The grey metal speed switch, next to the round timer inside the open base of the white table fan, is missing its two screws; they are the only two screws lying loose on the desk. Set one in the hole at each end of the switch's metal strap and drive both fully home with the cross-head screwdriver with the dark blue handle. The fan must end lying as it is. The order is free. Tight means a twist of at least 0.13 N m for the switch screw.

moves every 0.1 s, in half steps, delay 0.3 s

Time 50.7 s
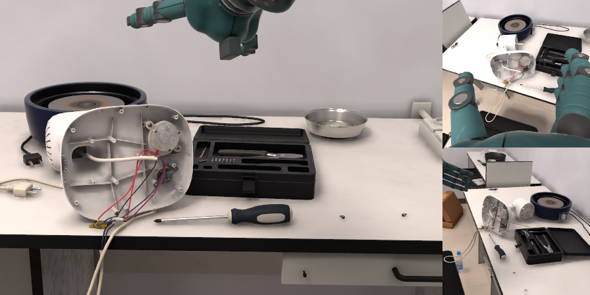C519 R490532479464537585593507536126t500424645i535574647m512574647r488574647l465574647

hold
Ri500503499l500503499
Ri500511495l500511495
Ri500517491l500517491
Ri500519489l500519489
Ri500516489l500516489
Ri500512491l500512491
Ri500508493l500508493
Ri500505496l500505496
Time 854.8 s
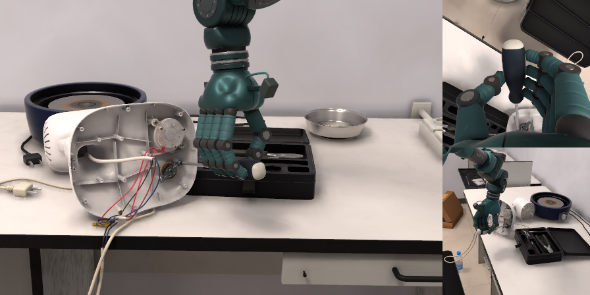C519 R507592507507597476417492444024t500476645i535518646m512519645r488518646l465516646

R503500505483506522500
R503500505485506523500
R503500503485506523500
R501502502486506521500
R503502505484506520500
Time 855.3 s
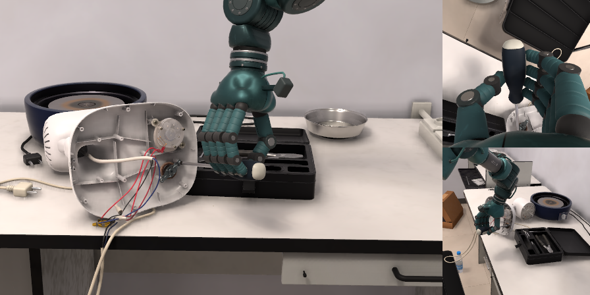C519 R507592507489593464418471451024t500476645i535518646m512519645r488518646l465516646

R503500505484506520500
R503502503485506523500
R501502502485506523500
R501502502484506520500
R501502502486506521500
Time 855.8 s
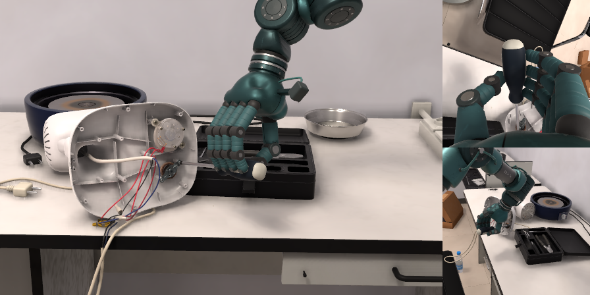C519 R508592507471584454422451460024t500476645i535518646m512519645r488518646l465516646

R501504502486506521500
R503504503486506521500
R501504502484506520500
R501502504485506523500
R501504502485506523500
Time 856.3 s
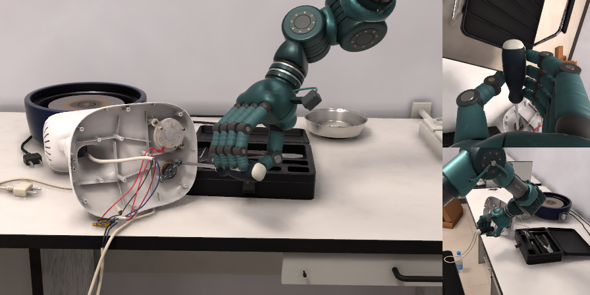C519 R508593507453570446432432472024t500476645i535518646m512519645r488518646l465516646

R501502502486506521500
R501502502484506520500
R501504502484506520500
R501504502486504521500
R501502502492502514500
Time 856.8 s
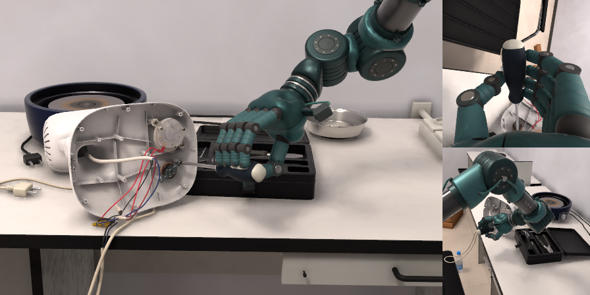C519 R508593508439553441444419485024t500476645i535518646m512519645r488518646l465516646

hold
R498500501
hold
hold
R499500498
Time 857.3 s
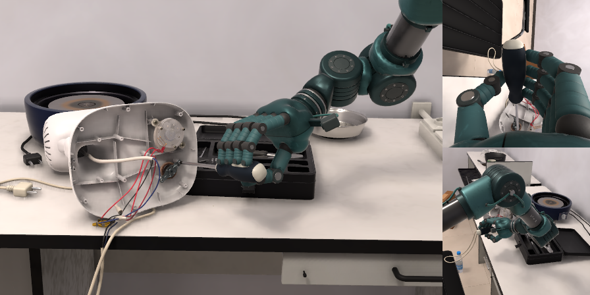C519 R509593508433543439451413492024t500476645i535518646m512519645r488517646l465516646

R501500496
R502498494
R501498496501500498500
R499498498507496490500
R499496498516494480500
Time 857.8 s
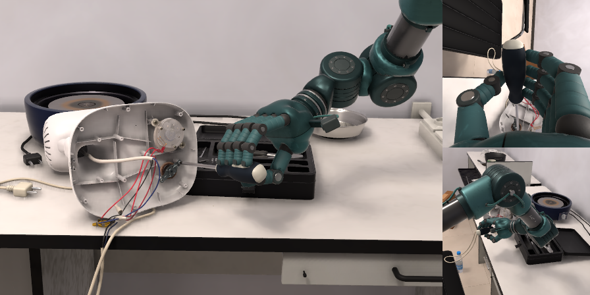C519 R509593507433543439452413492024t500476645i535518646m512519645r488517646l465516646

R497494497520492472500
R498494499521492470500
R496494501523492471500
R496494499523492471500
R495496496521490470500
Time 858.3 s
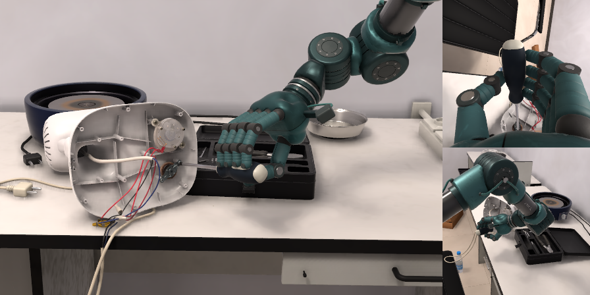C519 R509593507447563444436427477024t500476645i535518646m512519645r488517646l465516646

R497496497521492470500
R496496499522492473500
R496494499523492471500
R494496498521492470500
R495496496521492470500
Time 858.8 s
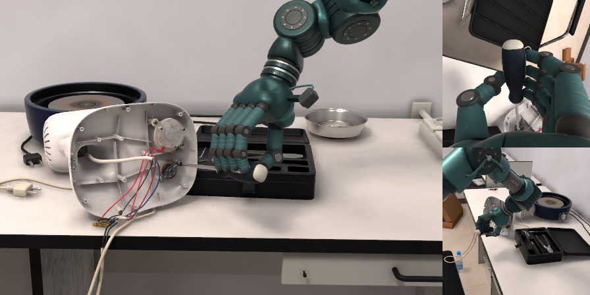C519 R508592506468582453424448462024t500476645i535518646m512519645r488517646l465516646

R495498496521490470500
R495496496523490471500
R495498496523492471500
R495498496523492471500
R495500496521490470500
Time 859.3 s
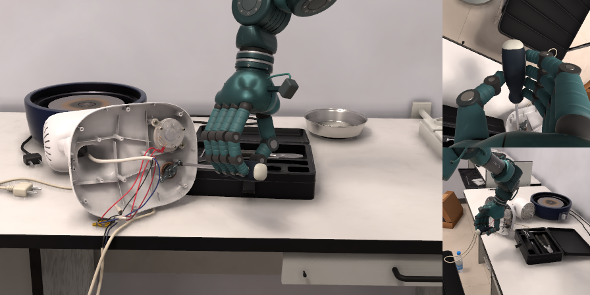C519 R507592506494594468417477448024t500476645i535518646m512519645r488517646l465516646

R495500496521492470500
R495502496523492471500
R493502496523490471500t500528488m500487495l500490497
R495502496523490471500
R495502496523490471500
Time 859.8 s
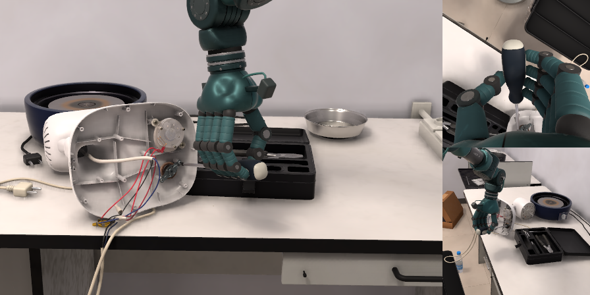C519 R507592506520597486419508441024t500476645i535518646m512519645r488518646l465516646

R495502496521492470500
R495504496521492469500
R495504496523490469500
R495504496520490472500
R497504497514494481500
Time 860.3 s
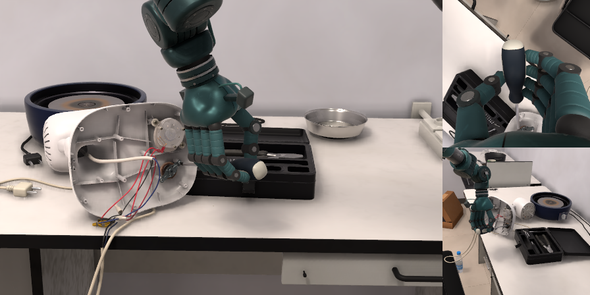C519 R506592505544589505430538440024t500476645i535518646m512519645r488518646l465516646

hold
hold
hold
hold
R499498502
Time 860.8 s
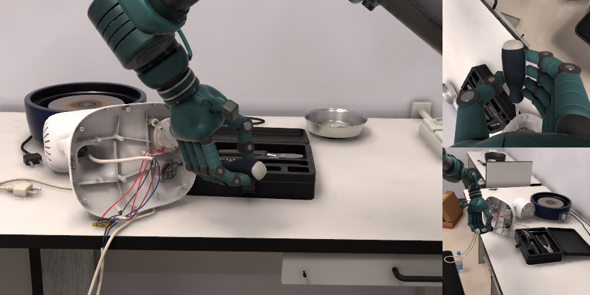C519 R506592505555582516438553442024t500476645i535518646m512519645r488518646l465516646

R501498504
R501498504
R499500504
hold
R499500502
hold
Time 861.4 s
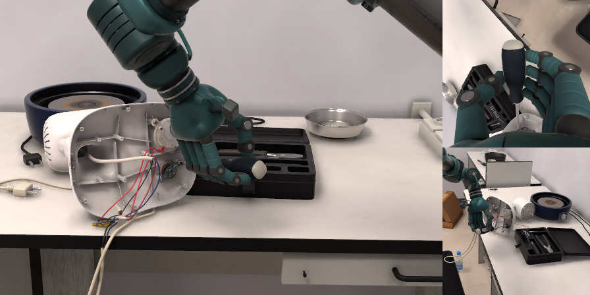C519 R506592505555582516439553441024t500476645i535518646m512519645r488518646l465516646

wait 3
R498500501
hold
R499500502
R499498502497502503500
R499498504494502507500
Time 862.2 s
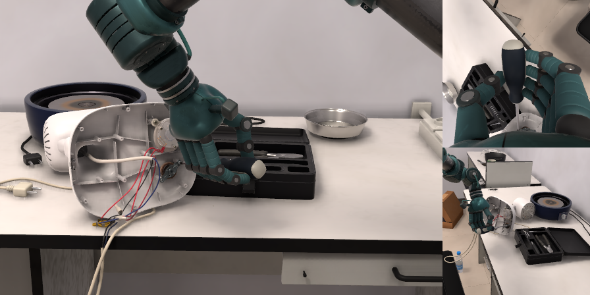C519 R506592506556582516439553442024t500476645i535518646m512519645r488518646l465516646

R501498504493504510500
R501500504492504514500
R501498504489504516500
R501498504489504516500
R501498504486506519500
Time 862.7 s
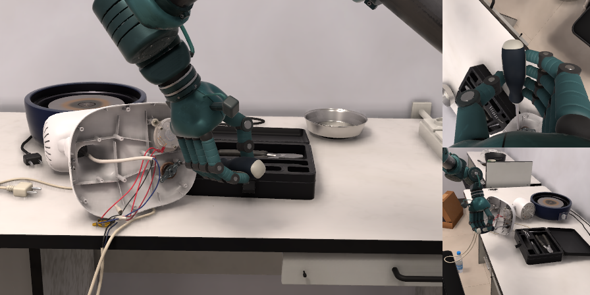C519 R506592506550586511434546441024t500476645i535518646m512519645r488518646l465516646

R501498504486506521500
R503498505486506521500
R501498504486506521500
R501498504483506522500
R503498505483506522500
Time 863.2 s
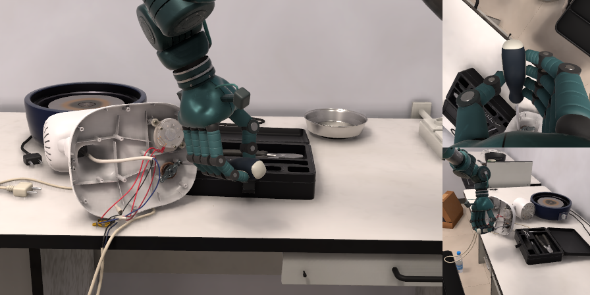C519 R506592506537593499426529440024t500476645i535518646m512519645r488518646l465516646

R503498505483506522500
R503498505486506521500
R503498505486506521500
R503500505483506522500
R503500505483506522500
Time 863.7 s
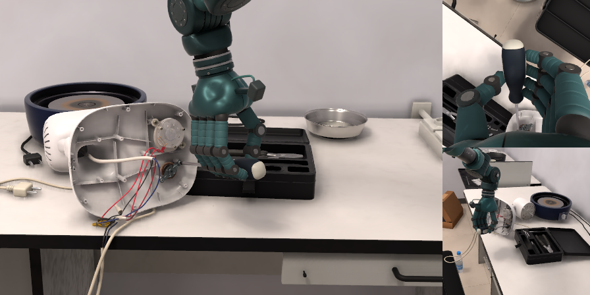C519 R506592507521597487420510441024t500476645i535518646m512519645r488518646l465516646

R503500505485506523500
R501500504486506521500
R503500505484506520500
R503500505484506520500
R503500505485506523500
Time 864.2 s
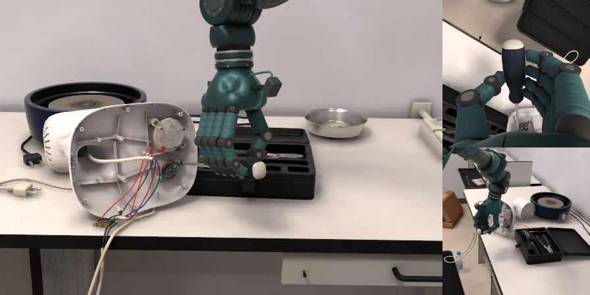C519 R507592507503597474417488445024t500476645i535518646m512519645r488518646l465516646

R503500505485506523500
R503500505483506522500
R503502505483506522500
R503502505486506521500
R501502502486506521500
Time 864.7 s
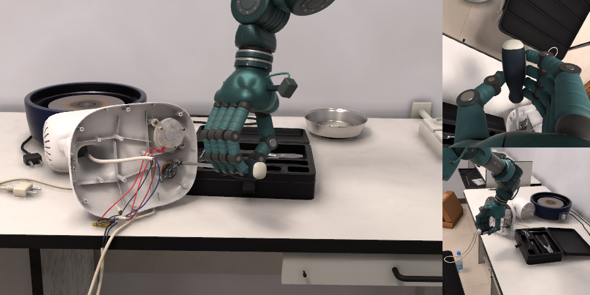C519 R507592507483591461419465453024t500476645i535518646m512519645r488518646l465516646

R501502502484506520500
R503502505483506522500
R503502505483506522500
R501502502486506521500
R501504502486506521500
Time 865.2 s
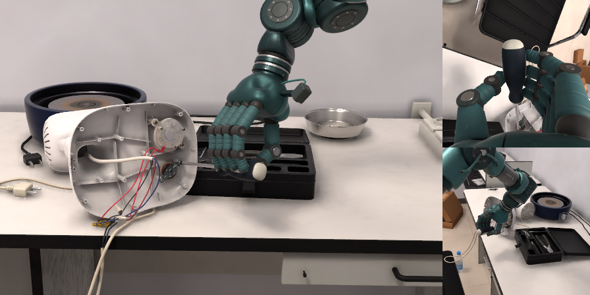C519 R508592508466581452424446463024t500476645i535518646m512519645r488518646l465516646

R503502503485506523500
R501504502483506522500
R501502504483506522500
R501504502486506521500
R503504503486506521500
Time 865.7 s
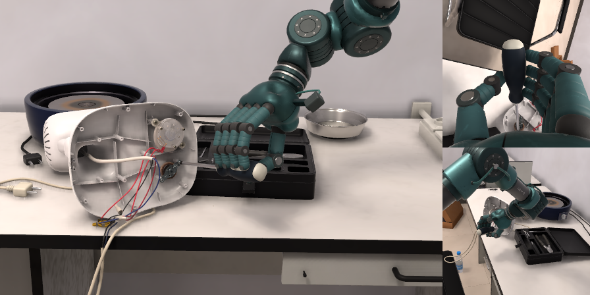C519 R508592508450566445434429475024t500476645i535518646m512519645r488518646l465516646

R501504502484506520500
R501504502484506520500t500529487m500488496
R499502502486506519500
R501502502492504514500
hold
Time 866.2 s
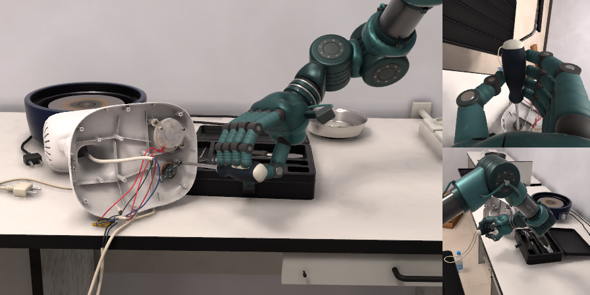C519 R509593508437549440447416488024t500476645i535518646m512519645r488518646l465516646

hold
hold
R499500498
R501498496
R502498494
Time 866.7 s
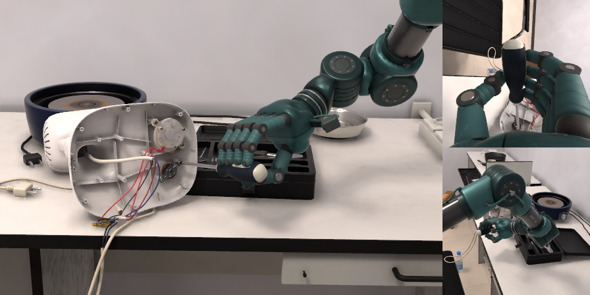C519 R509593508433543440451413492024t500477645i535518646m512519645r488518646l465516647

R501498496501500498500
R499496498507496490500
R498496499516492480500
R496494499520492472500
R498494499521492470500
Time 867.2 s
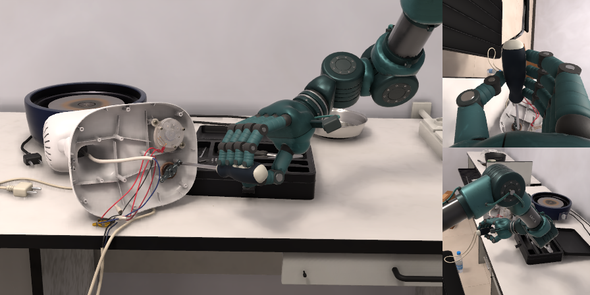C519 R509593507433544440450414491024t500477645i535518646m512519645r488518646l465516646

R496494499521492470500
R496494499521492470500
R495494496523492471500
R497494497522492473500
R496494499520490472500
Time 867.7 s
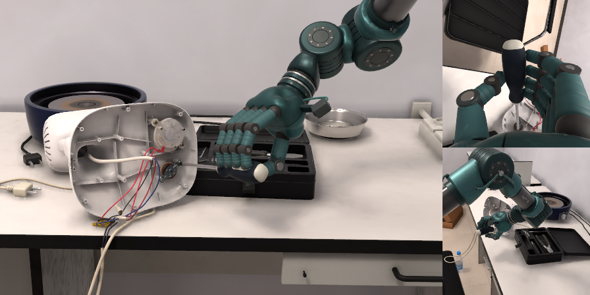C519 R508593507451568445433431474024t500477645i535518646m512519645r488518646l465516647

R496496499521490470500
R494496498521492470500
R495496496523492471500i500488496l500489496
R495498496523492471500
R495496496523492471500
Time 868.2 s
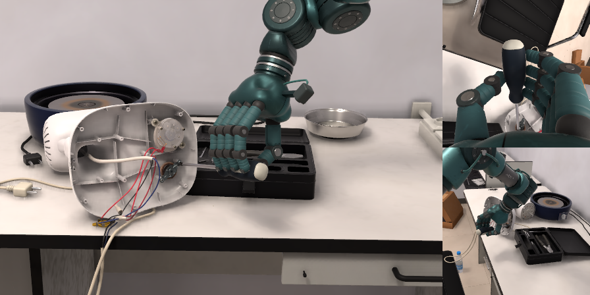C519 R508592507475587457421456457024t500477645i535518646m512519645r488518646l465516647

R495498496521492470500
R493498496521490470500
R495500496523490471500
R495500496523492471500
R495500496521492470500
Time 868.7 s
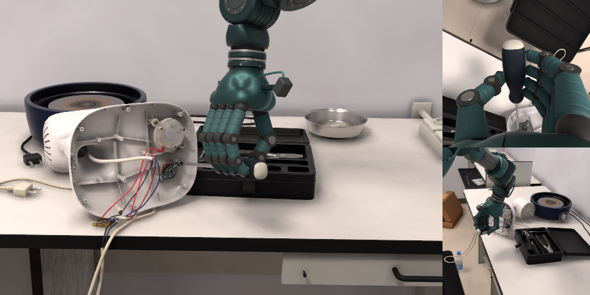C519 R508592506502596472417486446024t500477645i535518646m512519645r488518646l465516646

R493500496521490470500
R493500496523490471500
R495502496523492471500
R495504496523492469500
R495504496521490469500
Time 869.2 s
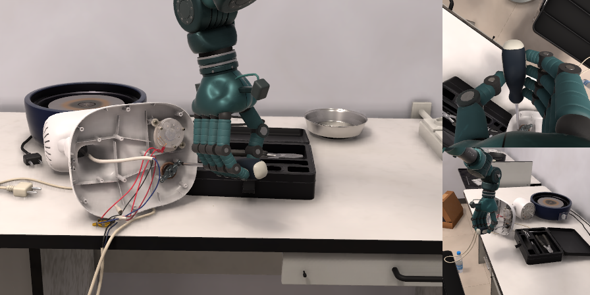C519 R507591506527596491422517440024t500477645i535518646m512519645r488518646l465516646

R495504495521490469500
R495504496521492470500
R497504497514494481500
hold
hold
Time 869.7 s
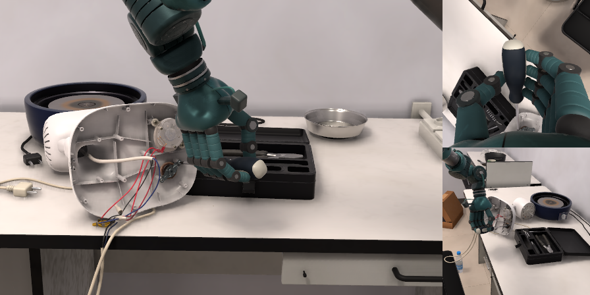C519 R506591505551585511435547441024t500477645i535518646m512519645r488518646l465516646

hold
hold
R498500501
hold
R499498504
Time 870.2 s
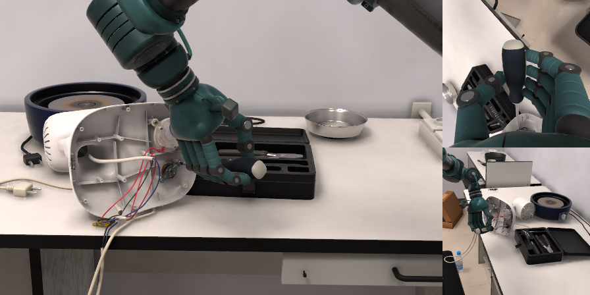C519 R506592505556582515439553441024t500477645i535518646m512519645r488518646l465516646

hold
R499500502
hold
hold
R499500502
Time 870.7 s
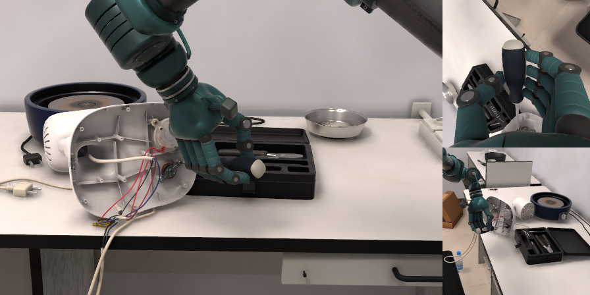C519 R506592506556582515439553441024t500477645i535518646m512519645r488518646l465516646

hold
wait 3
R498500501
hold
R499500502
R499498504499502504500
